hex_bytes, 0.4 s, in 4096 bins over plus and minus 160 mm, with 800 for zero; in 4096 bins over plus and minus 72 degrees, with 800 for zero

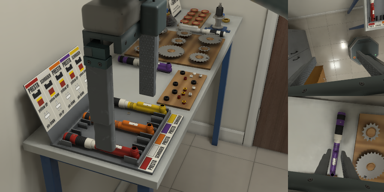R 19 629 1325, 0 100 0, 42 0 91, 31. L -19 290 426, 0 100 0, 38 0 92, 128. Base. Camera 1542, 0 53 85, 100 -1 0

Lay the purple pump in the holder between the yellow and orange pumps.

806802964800800800C15800800800800800800000800800800
